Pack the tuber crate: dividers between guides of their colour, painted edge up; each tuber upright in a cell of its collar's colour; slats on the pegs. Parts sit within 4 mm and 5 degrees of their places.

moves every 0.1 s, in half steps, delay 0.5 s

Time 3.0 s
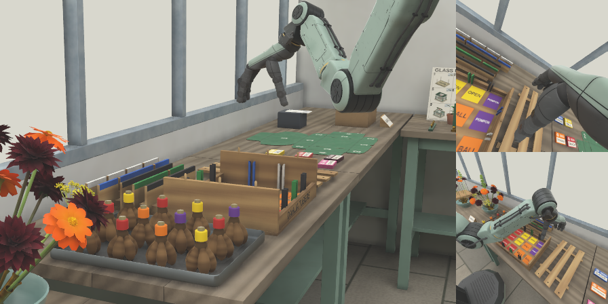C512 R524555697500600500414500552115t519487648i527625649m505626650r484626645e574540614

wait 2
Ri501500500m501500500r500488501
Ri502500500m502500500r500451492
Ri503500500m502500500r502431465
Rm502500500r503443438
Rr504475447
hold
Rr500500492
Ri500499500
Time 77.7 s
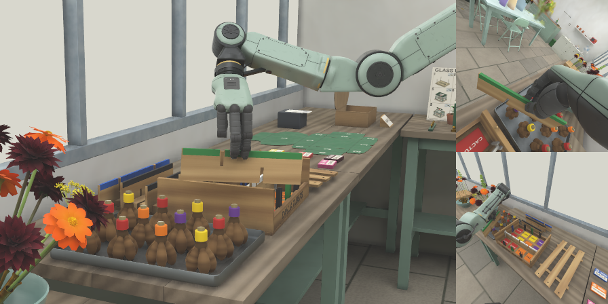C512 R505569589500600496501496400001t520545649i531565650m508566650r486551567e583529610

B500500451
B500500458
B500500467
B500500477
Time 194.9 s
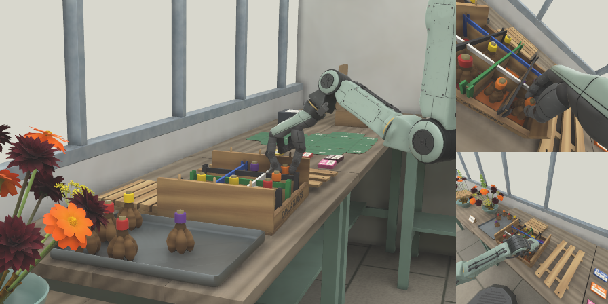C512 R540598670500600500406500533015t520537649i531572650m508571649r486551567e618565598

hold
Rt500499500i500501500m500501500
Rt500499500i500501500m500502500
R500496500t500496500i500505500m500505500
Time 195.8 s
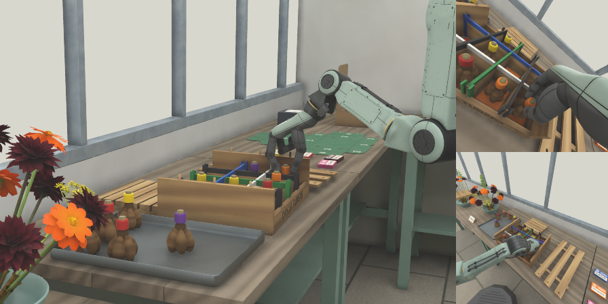C512 R540599670500600500406500533020t519535649i531574650m508574650r486551567e618565598

R452454437
R439482421500498500500
R436498415r500500501
R436500415
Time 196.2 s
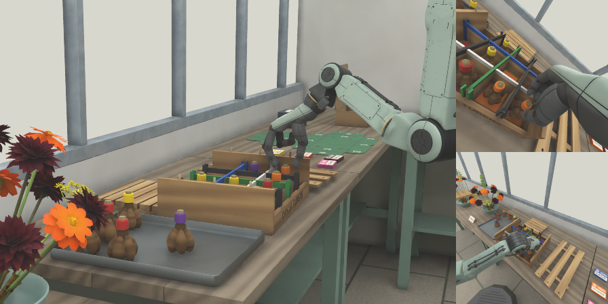C512 R540591670500600500406500533045t519524649i531587650m508588650r487548576e616565600

R436500415497498501500
R436500415497496501500
R435500417
R436500415499498502500
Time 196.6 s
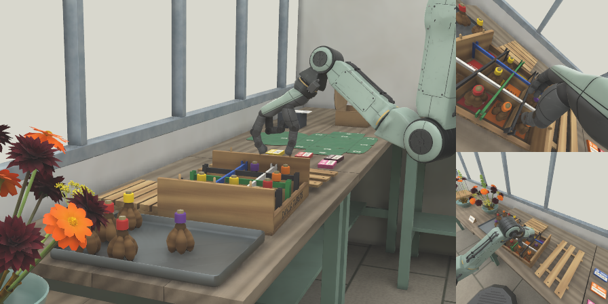C512 R528583655500600501405500533051t519521649i530591650m509591650r486548579e615565599

R436500415
R438500416499498502500
R438500416
R436500415499498502500
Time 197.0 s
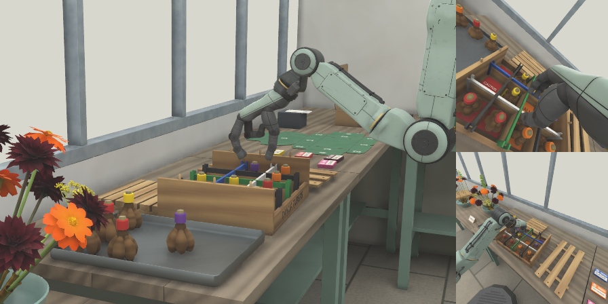C512 R514583637501600500405501531051t519521649i530591650m509591650r486548580e612565599

R435500417499496502500
R435500417
R436498415
R438498416
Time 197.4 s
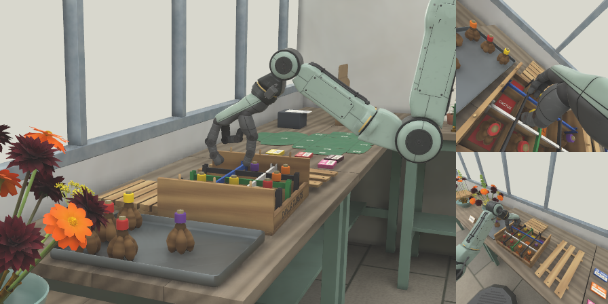C512 R500583618501600500405500530051t519521649i530591650m509591650r486548580e604564598

R438500416500498500500
R436500415
R436498415499498502500
R438500416497496501500
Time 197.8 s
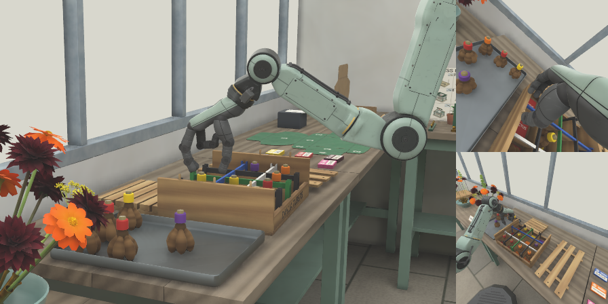C512 R485583600500600500404500529051t519521649i530591650m509591650r486548580e592561595

R438500416
R437498418499498502500
R440498424
R447500432499498502500
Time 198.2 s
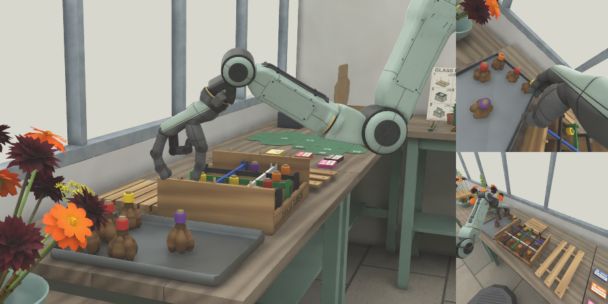C512 R471583581501600501404501528051t519521649i530591650m509591650r486548580e578556589

R461500448
R475498467
R487500486
R496500498
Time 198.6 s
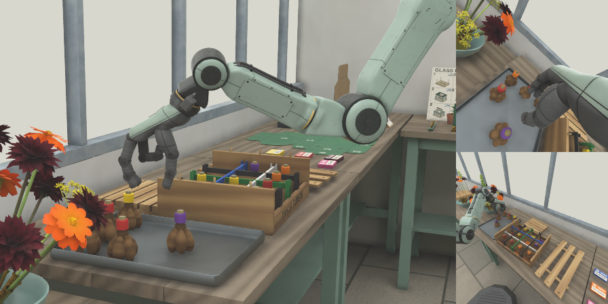C512 R457583563501600500404501526051t519521649i530591650m509591650r486548580e565548580

hold
hold
R499516493t500502500i500499500m500499500
R500532487499500502500t500505500i500496500m500495500
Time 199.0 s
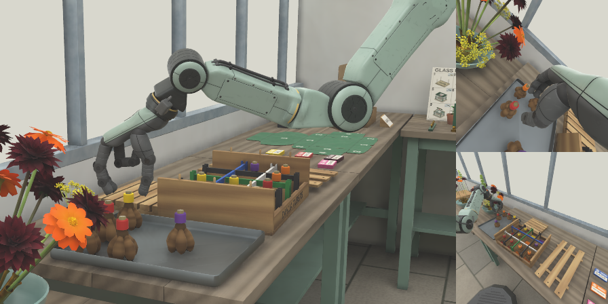C512 R449583552501600500403501526051t519521649i530591650m509591650r486548580e559543576

R501546485t500505500
R499552488t500505500i500496500m500495500
R499552493t500504500i500496500m500495500
R499544497t500504500i500496500m500495500
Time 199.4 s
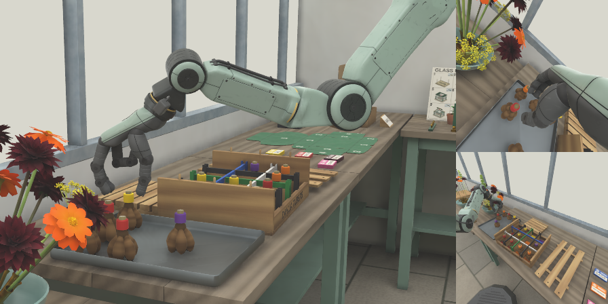C512 R449583552500600500403500526051t519521649i530591650m509591650r486548580e559543576

R500530500t500504500i500496500m500495500
R500518500t500504500i500496500m500495500
R500508500t500505500i500496500m500495500
Rt500505500i500496500m500495500
